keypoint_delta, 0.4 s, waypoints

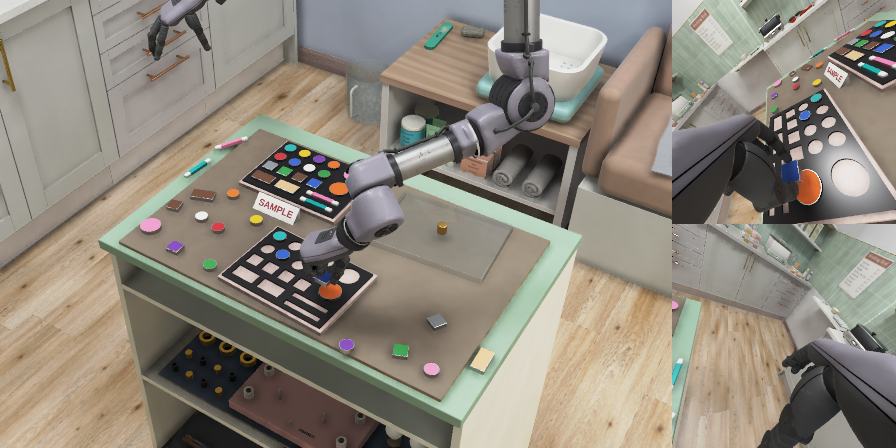R -353 1012 1794, 0 100 0, -96 0 -29, 96, tips 15 -12 123, 26 105 124, 5 106 125, -16 106 122, -40 102 103. L -18 1149 1188, 0 100 0, 94 0 -33, 12, tips 15 -28 124, 22 -66 125, 5 -44 65, -12 -41 58, -28 -39 53. Base. Camera 1222, 0 65 76, 100 0 0

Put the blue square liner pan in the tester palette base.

R500500500 L455520523488501504512501498t502494498i500506499m500500499r500500500l500500500 B500500500
